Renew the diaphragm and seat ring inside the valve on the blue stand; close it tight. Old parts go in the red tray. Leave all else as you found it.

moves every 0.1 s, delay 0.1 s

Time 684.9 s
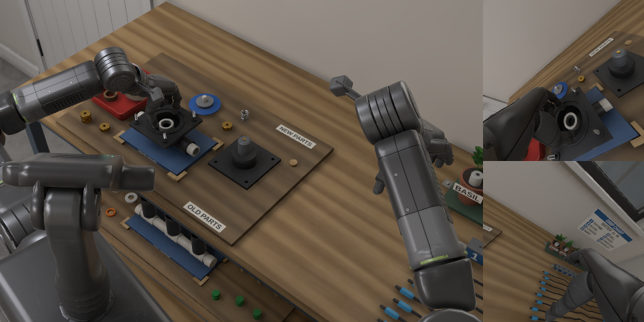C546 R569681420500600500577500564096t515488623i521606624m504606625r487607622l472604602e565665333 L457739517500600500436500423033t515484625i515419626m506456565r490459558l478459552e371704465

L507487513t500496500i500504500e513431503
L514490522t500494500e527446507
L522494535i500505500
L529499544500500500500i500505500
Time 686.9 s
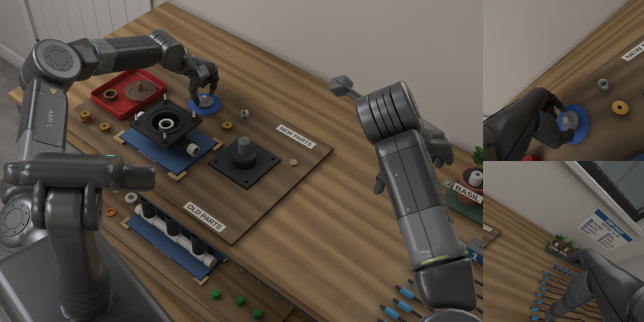C546 R569681420500600500577500564096t515488623i521606624m504606625r487607622l472604602e565665333 L478753551500600500436500423024t515480624i515426626m506457574r490460566l479461560e411677479

L500499498
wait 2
Lt500494500i500506500
hold
Lt500494500i500506500
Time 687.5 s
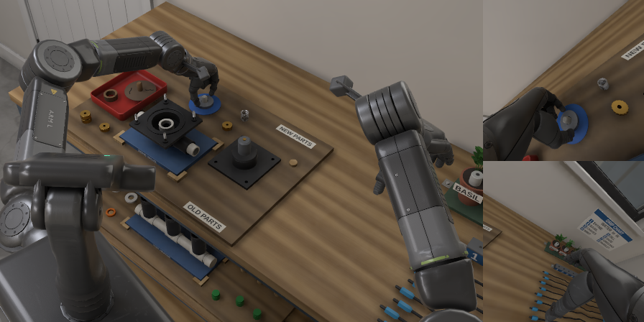C546 R569681420500600500577500564096t515488623i521606624m504606625r487607622l472604602e565665333 L478753551500600500436500423022t515479624i515427626m506457574r490460566l479461560e411677479

Lt500495500i500507500
Li500506500
Lt500498499i501505499
Lt500492498i501509497m500500498r500499499l500500498
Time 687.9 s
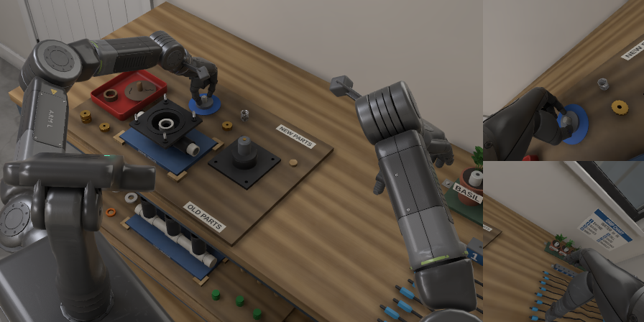C546 R569681420500600500577500564096t515488623i521606624m504606625r487607622l472604602e565665333 L478753551500600500436500423012t515472625i515435626m506457574r490460566l479461560e411677479

Lt500492498i501509497m500500497r500500497
L500495498t500491498i501509497m500500497l500500497
L500491498t501490498i502510497m500500497r500500497
L499479497t501488497i502513496m500500497r500500497l501500498
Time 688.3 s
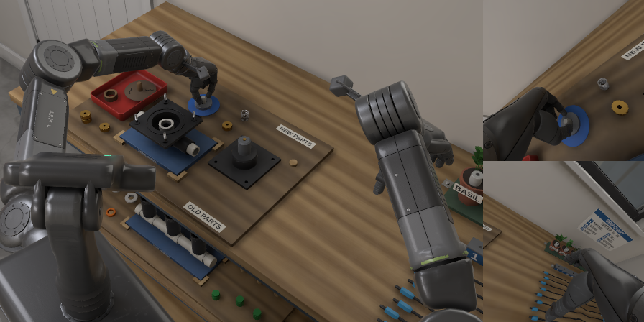C546 R569681420500600500577500564096t515488623i521606624m504606625r487607622l472604602e565665333 L478752551500600500436500423007t515470624i516439625m507456572r490460563l479461557e411677479

L497463495t501490497i501509497m500500497r500500497l501499498
L493450488t501489497i501510497m500500497r500500497l501499498
L487448477t501488496i502511496m500500497l500500498
L479454465t501486496i502512496m500500497r500499498l500500498
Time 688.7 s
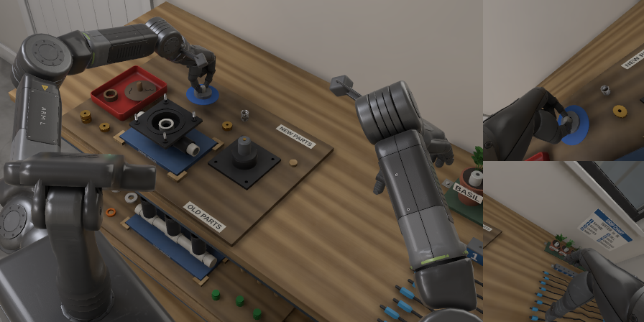C546 R569681420500600500577500564096t515488623i521606624m504606625r487607622l472604602e565665333 L477741549500600500436500423003t515467623i516442624m507456568r490460560l479460555e407672477

L473465456i502513496m500500497r500499498l500500498
L469477450m500500497l500499498
L467489447
L470497451i502514495m500499498r500499499l500499499
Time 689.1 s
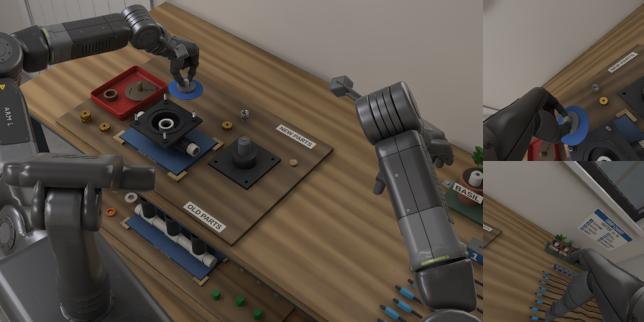C546 R569681420500600500577500564096t515488623i521606624m504606625r487607622l472604602e565665333 L466725531500600501436501423002t515466624i516443625m507456564r490459557l479459552e382670468

L475502458
L485502472
L494502485t502485495r499499499
hold
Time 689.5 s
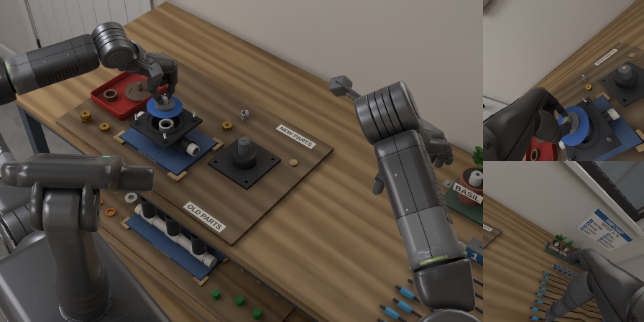C546 R569681420500600500577500564096t515488623i521606624m504606625r487607622l472604602e565665333 L458726518501600501436501423003t515467624i516443625m507455563r490458557l478459551e371686465

hold
hold
L499505499500500496500e499547501
L498512500501500491500e502584498
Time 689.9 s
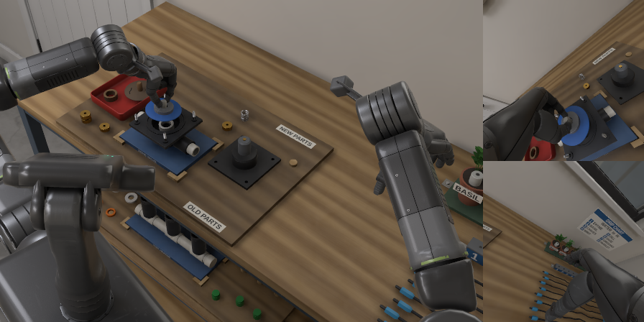C546 R569681420500600500577500564096t515488623i521606624m504606625r487607622l472604602e565665333 L457726517500600500436500423003t515466624i516443625m507455563r490458556l478459551e370693466

L497518500501500491500e504579494
L497515500e502541493
L500513498
L501510497
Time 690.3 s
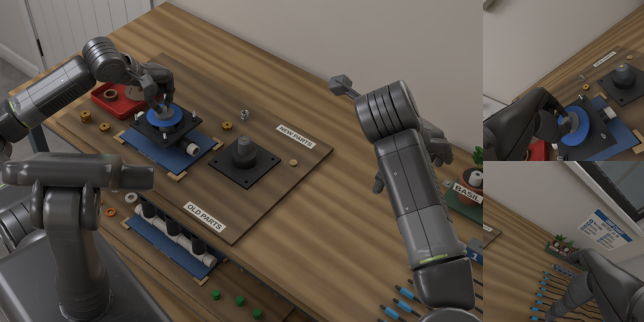C546 R569681420500600500577500564096t515488623i521606624m504606625r487607622l472604602e565665333 L457732518509600501436507423003t515466624i516443625m507455563r490458556l478459551e372713464

L501507498
hold
hold
hold
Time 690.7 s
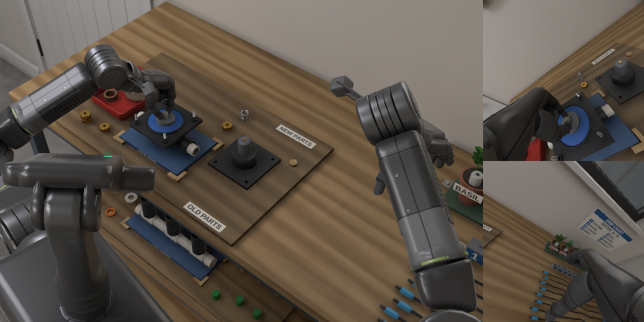C546 R569681420500600500577500564096t515488623i521606624m504606625r487607622l472604602e565665333 L457736517509600501436507423003t515466624i516443625m507455563r490458556l478459551e372716463

hold
Lt502490497i502509497
L500498499500499500500t500498499i500502499
Lt500501500i500499500
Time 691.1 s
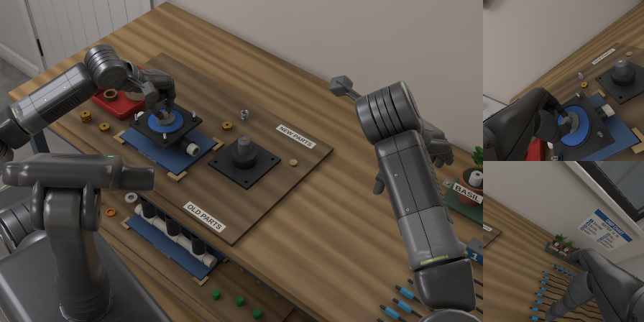C546 R569681420500600500577500564096t515488623i521606624m504606625r487607622l472604602e565665333 L457736517509600501436507423003t515467624i516443625m507455563r490458556l478459551e372716463

Lt500501500i500499500
Lt500501500i500498500
L500497498t500502500i499498500
L500492498t500507500i499492500m500500502r500501502l500501502
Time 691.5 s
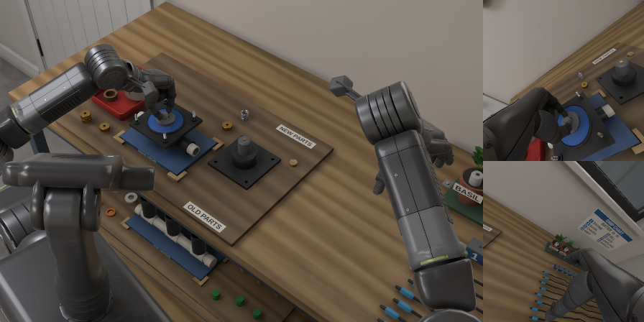C546 R569681420500600500577500564096t515488623i521606624m504606625r487607622l472604602e565665333 L457736517509600501437507423006t514469624i516440625m507455563r490458556l478459551e372715464

L501486499t500509500i499490500m500503504r501503503l500501504
L506485501i500491500m500501507r500501506l500501503
L512488504m500500504r500501504l501501505e504472509
L514491506500500501500m499500506e508479510
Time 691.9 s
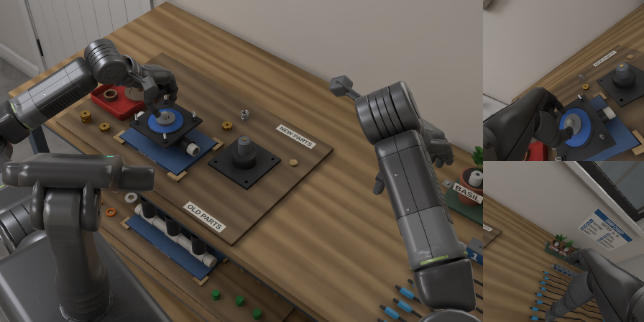C546 R569681420500600500577500564096t515488623i521606624m504606625r487607622l472604602e565665333 L458731518509600501437507423019t514477624i515430625m507457568r490460561l478460555e372708466

L517493508m499500505r500500502l501501504e522505513
L525496510500500501500t501500501r500500502l500500502e538531516
L533499512500500501500r500500502e550536518
L538501514500500502500r500500502
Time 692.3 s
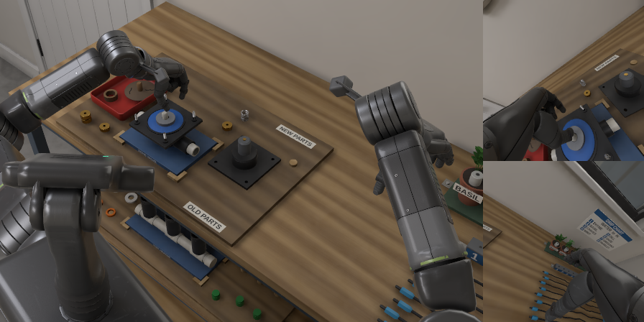C546 R569681420500600500577500564096t515488623i521606624m504606625r487607622l472604602e565665333 L466730522508600501437505423021t515478624i515429625m506457573r490460564l478461559e385715472

L544504518500500502500m500500501r500500502
L549507520500501503500
L552512521
L551517520501500503500
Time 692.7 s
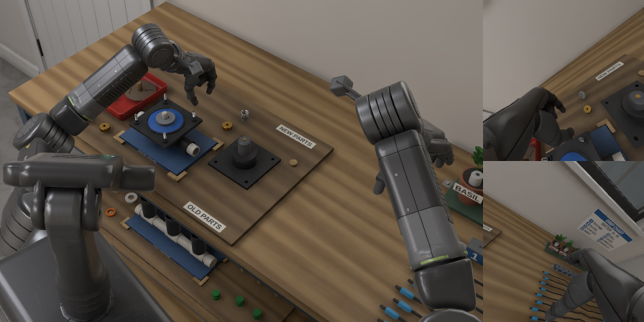C546 R569681420500600500577500564096t515488623i521606624m504606625r487607622l472604602e565665333 L484732529504600499436502423020t515478625i515429625m506457574r490460566l478461559e409721477

L548523519501500503500
L541526517
L528528512501500501500
L515525507
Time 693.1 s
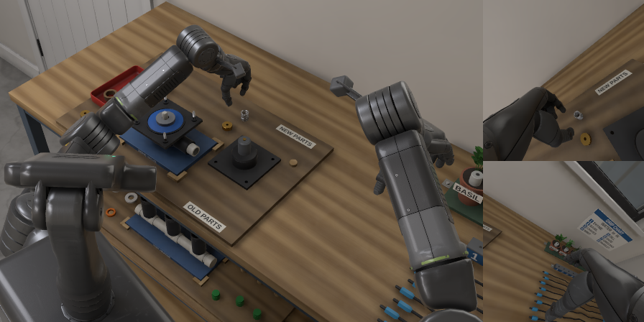C546 R569681420500600500577500564096t515488623i521606624m504606625r487607622l472604602e565665333 L501740536500600499435500424020t515478625i515429625m506457574r490460566l478461559e425722477

L505515502
hold
L499499499500500500500
hold
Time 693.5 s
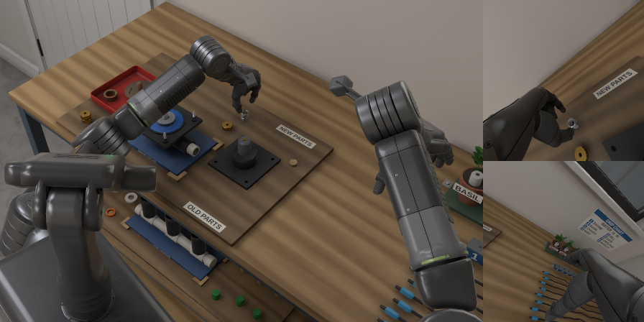C546 R569681420500600500577500564096t515488623i521606624m504606625r487607622l472604602e565665333 L505747538500600500435500424020t515478625i515429625m506457574r490460566l478461559e428723476

hold
L500508499
L499517498
L498521498
